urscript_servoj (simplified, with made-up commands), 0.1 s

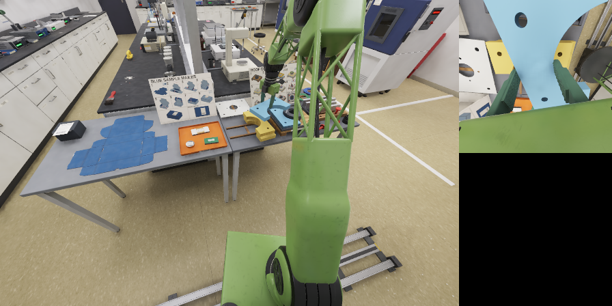R joints -4 37 93 -2 50 54, 892 51 188, 1 -3 -100, -75 -66 1, 62. Torso joints 586. Base. Head 5 49. Camera 18 202 704, 66 6 -75, 9 -100 0
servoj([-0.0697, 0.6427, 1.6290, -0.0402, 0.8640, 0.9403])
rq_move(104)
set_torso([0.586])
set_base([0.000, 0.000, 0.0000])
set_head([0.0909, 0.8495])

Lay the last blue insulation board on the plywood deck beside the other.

servoj([-0.0011, 0.6680, 1.5734, -0.0532, 0.8869, 1.2370])
rq_move(130)
set_base([0.000, 0.000, -0.0001])
